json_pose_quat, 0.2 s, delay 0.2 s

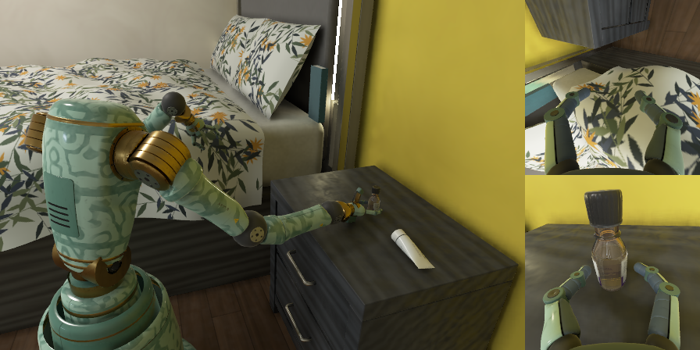R 571 -516 625, 85 -49 -20, -50 -87 0, 44, tips 0 -27 97, 0 27 97. L 456 -21 783, 54 -27 -80, -52 63 -57, 46, tips 0 29 97, 0 -28 97. Camera -406 -654 1180, 80 42 -44, 46 -89 0
{"right": {"position": [0.571, -0.516, 0.625], "rotation": [0.162, 0.749, -0.203, 0.610], "gripper": 0.044, "thumb": [0.000, -0.027, 0.097], "index": [0.000, 0.027, 0.097]}, "left": {"position": [0.456, -0.021, 0.783], "rotation": [0.211, -0.356, 0.878, -0.239], "gripper": 0.046, "thumb": [0.000, 0.029, 0.097], "index": [0.000, -0.028, 0.097]}}

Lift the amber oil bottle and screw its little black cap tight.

{"right": {"rotation": [0.164, 0.749, -0.203, 0.609], "gripper": 0.013, "thumb": [0.000, -0.014, 0.097], "index": [0.000, 0.014, 0.097]}, "left": {"position": [0.456, -0.020, 0.783], "index": [0.000, -0.029, 0.097]}}
